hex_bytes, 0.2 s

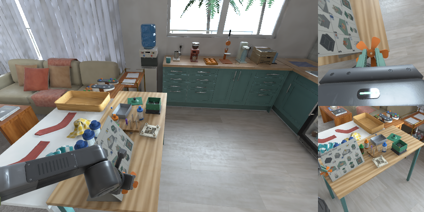R -134 593 358, 11 85 52, 98 0 -21, 21. Base. Camera 876, 0 55 84, 100 0 0

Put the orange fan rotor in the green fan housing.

6A48ED95C7B77F9870D89800800800
